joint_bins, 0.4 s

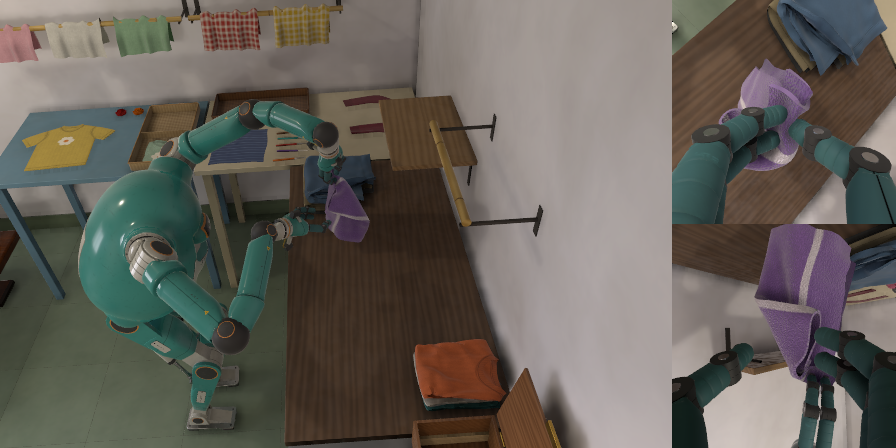R joints 79 68 -38 131 52 -51 -48, 532 -41 1039, 64 66 -40, -72 70 -1, 50, tips 0 -34 145, 12 33 147, -12 33 147. L joints 146 29 -104 51 -70 108 89, 589 87 1105, 7 41 -91, 69 64 35, 3, tips 0 12 144, 12 -5 146, -12 -10 145. Torso joints 401. Base. Camera 565 -1330 2170, 1 74 -67, 100 -6 -5

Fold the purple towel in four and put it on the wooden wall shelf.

135 107 124 131 97 99 156 101 128 128 128 128 128 128 128 128 128 126 120 127 112 130 131 145 1 128 128 128 128 128 128 128 128 128 128 128 128 128
